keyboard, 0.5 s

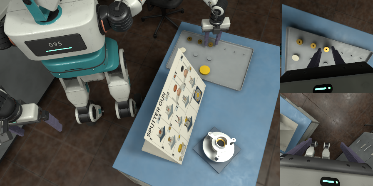R -441 770 253, 0 100 0, -100 0 -9, 128. L 261 1094 818, 0 100 0, 100 0 1, 45. Base. Camera 1127, -10 89 44, 99 12 0

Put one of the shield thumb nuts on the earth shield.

L> f10 x40
